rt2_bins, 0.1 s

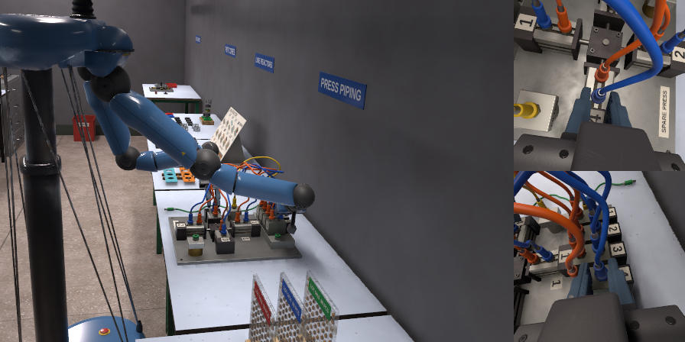R 647 -288 929, 14 81 -56, 99 -17 -1, 24. L 473 -62 891, -11 -63 -77, -99 17 0, 24. Base. Camera -129 -1692 1559, 41 86 -29, 91 -41 7

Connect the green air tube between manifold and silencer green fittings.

0 127 122 133 131 127 128 190 129 133 135 124 127 128 190 128 128 128
